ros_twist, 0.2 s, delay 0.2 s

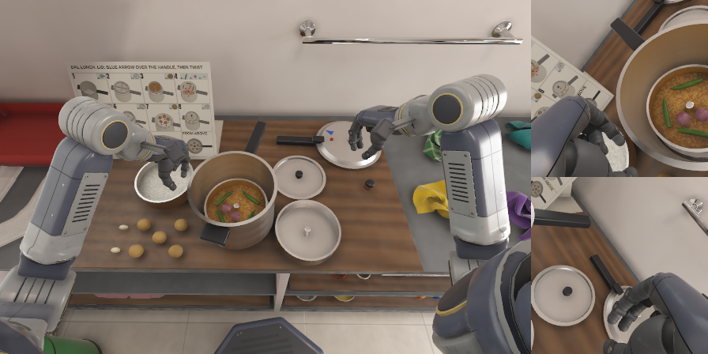R 457 -284 254, 0 0 -100, 97 26 0, 15, tips 15 31 125, 24 62 125, 6 62 126, -10 41 66, -21 39 60. L 468 136 213, -16 8 -98, -87 47 18, 15, tips 15 -26 125, 15 -68 126, 6 -44 74, -10 -40 66, -22 -40 59. Base. Head -9 54. Camera 105 -11 694, 57 -9 -82, -15 -99 0

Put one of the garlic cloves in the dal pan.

right_twist: {linear: {x: 0.000, y: 0.000, z: 0.000}, angular: {x: 0.00, y: 0.00, z: 0.00}}
right_gripper: {position: 0.015}
right_thumb: {thumb_x: 0.000, thumb_y: 0.000, thumb_z: 0.000}
right_index: {index_x: 0.000, index_y: 0.000, index_z: 0.000}
right_middle: {middle_x: 0.000, middle_y: 0.000, middle_z: 0.000}
right_ring: {ring_x: 0.000, ring_y: 0.000, ring_z: 0.000}
right_little: {little_x: 0.000, little_y: 0.000, little_z: 0.000}
left_twist: {linear: {x: 0.000, y: 0.193, z: -0.120}, angular: {x: -0.09, y: -0.18, z: 0.28}}
left_gripper: {position: 0.015}
left_thumb: {thumb_x: 0.000, thumb_y: 0.000, thumb_z: 0.000}
left_index: {index_x: 0.000, index_y: 0.000, index_z: 0.000}
left_middle: {middle_x: 0.000, middle_y: 0.000, middle_z: 0.000}
left_ring: {ring_x: 0.000, ring_y: 0.000, ring_z: 0.000}
left_little: {little_x: 0.000, little_y: 0.000, little_z: 0.000}
cmd_vel: {linear: {x: 0.000, y: 0.000}, angular: {z: 0.00}}
head: {pan: 0.00, tilt: 0.00}
